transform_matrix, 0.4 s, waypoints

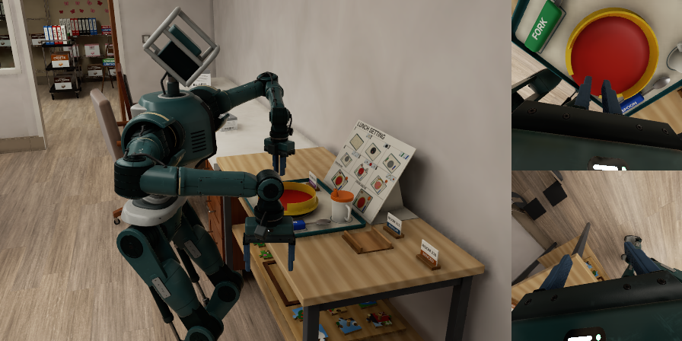R 444 -435 947, 0 0 -100, -97 -25 0, 92. L 335 203 945, 0 0 -100, 88 -48 0, 19. Base. Camera 668 -1397 1562, -24 91 -35, 97 25 -1
right matrix: 0.247 -0.969 -0.002 0.444 -0.969 -0.247 0.000 -0.435 -0.001 0.001 -1.000 0.947; gripper: 0.092
left matrix: 0.482 0.876 0.004 0.335 0.876 -0.482 -0.001 0.203 0.001 0.004 -1.000 0.945; gripper: 0.019
base: 0.000 0.000 0.000

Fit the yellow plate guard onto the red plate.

right matrix: 0.247 -0.969 -0.002 0.444 -0.969 -0.247 -0.001 -0.435 0.000 0.002 -1.000 0.947
left matrix: 0.444 0.896 -0.001 0.327 0.896 -0.444 0.001 0.212 0.000 -0.001 -1.000 0.947
